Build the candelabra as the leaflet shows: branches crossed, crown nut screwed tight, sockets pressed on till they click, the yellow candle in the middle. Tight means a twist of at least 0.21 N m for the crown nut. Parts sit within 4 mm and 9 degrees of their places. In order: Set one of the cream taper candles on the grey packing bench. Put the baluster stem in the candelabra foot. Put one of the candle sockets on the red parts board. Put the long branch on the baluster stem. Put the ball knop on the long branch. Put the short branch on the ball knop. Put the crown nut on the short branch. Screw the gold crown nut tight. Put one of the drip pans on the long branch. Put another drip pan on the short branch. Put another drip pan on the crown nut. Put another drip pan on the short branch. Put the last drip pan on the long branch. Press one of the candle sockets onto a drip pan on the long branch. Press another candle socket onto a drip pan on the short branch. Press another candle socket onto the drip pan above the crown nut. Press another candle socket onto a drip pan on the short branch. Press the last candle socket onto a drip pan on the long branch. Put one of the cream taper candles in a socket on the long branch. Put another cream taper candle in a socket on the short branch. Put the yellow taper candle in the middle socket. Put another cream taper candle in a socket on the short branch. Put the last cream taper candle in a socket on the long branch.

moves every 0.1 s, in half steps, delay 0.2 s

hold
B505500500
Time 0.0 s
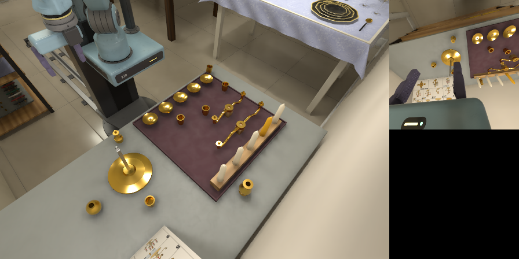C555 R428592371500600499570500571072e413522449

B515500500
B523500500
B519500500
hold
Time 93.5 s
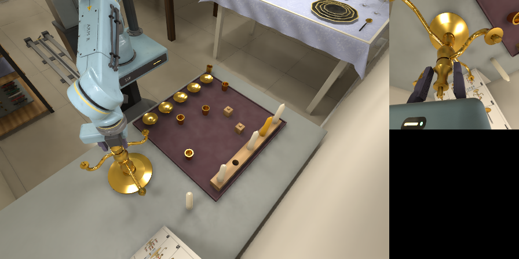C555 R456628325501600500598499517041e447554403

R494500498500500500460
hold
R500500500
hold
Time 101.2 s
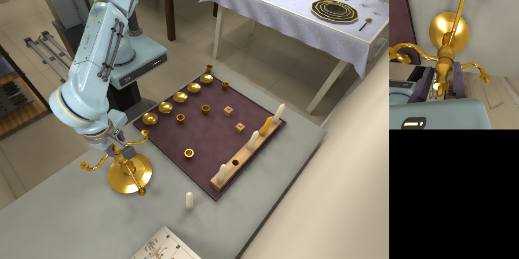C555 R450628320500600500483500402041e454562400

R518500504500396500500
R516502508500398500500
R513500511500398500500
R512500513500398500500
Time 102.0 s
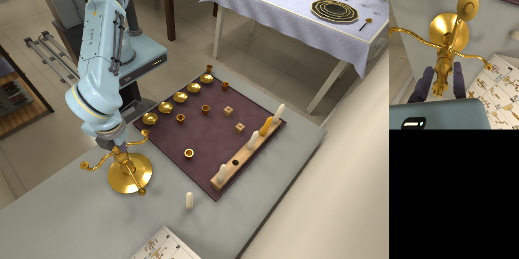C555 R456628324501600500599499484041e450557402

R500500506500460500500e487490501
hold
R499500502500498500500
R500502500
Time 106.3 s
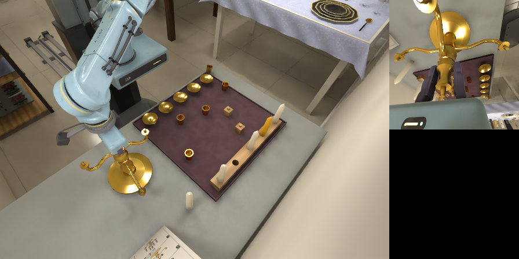C555 R449628328501600500450501587030e466564406

R512500502502594501500e530532501
R511500498501594503500e524528498
R512500496501596503500e511516498
R510500495502594501500e503510497
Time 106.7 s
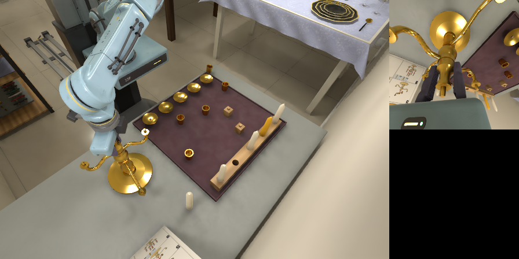C555 R452628328501600500520500598030e471568407

R509500493500594500500
R507500492500588500500
R505500493502568501500
R502500494500548500500
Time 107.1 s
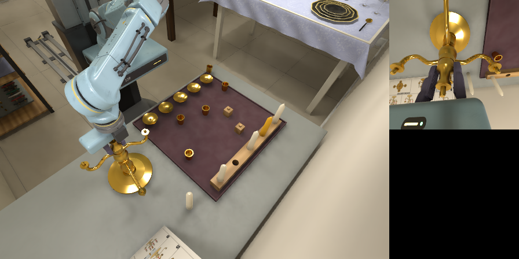C555 R454628327501600500578500562031e471570406

R500500496500526500500
hold
hold
R498500499500502500515
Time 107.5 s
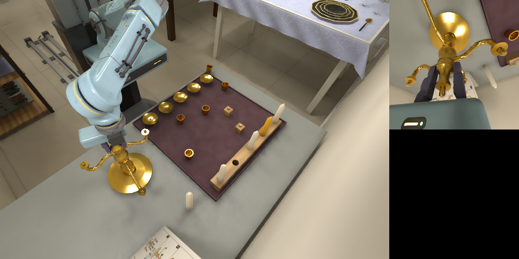C555 R454628326500600500592500538031e471571405

R498500499500502500510
hold
hold
R498500499500498500500
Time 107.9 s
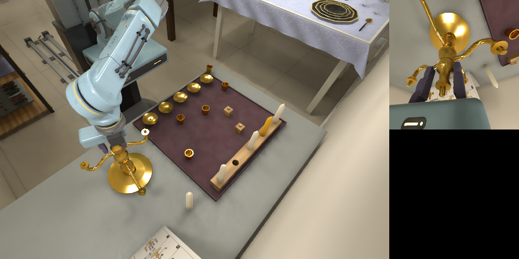C555 R454628326501600500593499537041e471571405

R501500503500484500500
R502500507500466500500
R500500511500444500500
R494500511500424500500
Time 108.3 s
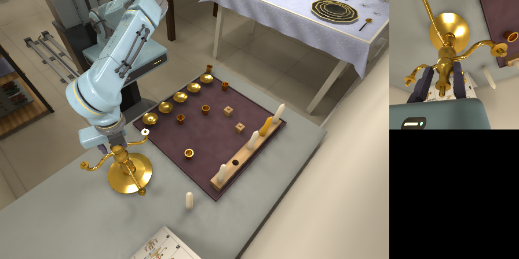C555 R455628327501600500588499548041e471570406

R490500509498412499500
R486500508498410499500
R486500508500410500500e475468503
R486500503500408500500e467464502
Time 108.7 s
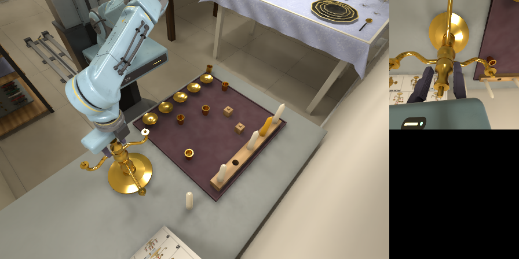C555 R453628329501600500543500590041e471568408

R483498500498406499500
R485500499500406500500
R484498496500404500500
R486500492500402500500
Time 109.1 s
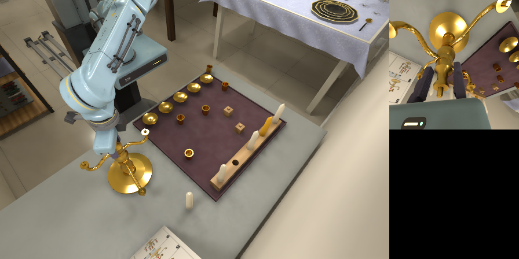C555 R449628329500600500473500596041e465562408

R489500489500402500500
R490500488501402498500
R492500486501402498500
R494500483498402499500
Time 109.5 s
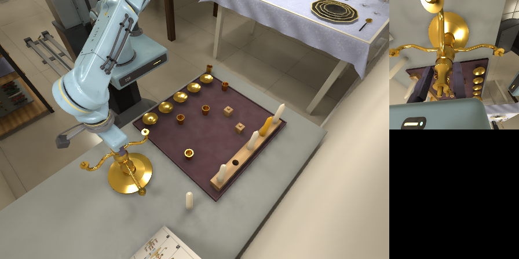C555 R447628327501600500415500552041e461561405

R497500484498402499500
R501500485500406500500
R503500486500418500500
R504502489500436500500
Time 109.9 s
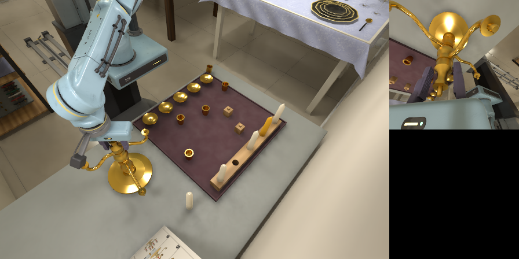C555 R446628324501600500402500481041e457561403

R502500494500460500500
R501500498500484500500
hold
hold
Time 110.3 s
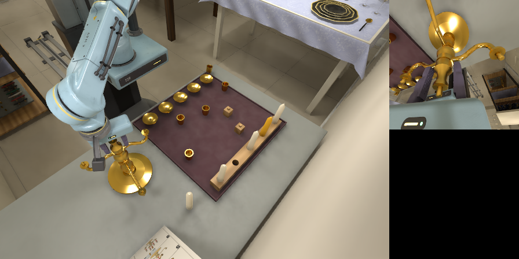C555 R447628322500600500413500450041e455561402

R504500501500500500493
R506500502500500500460
R506500502
hold
R500500500
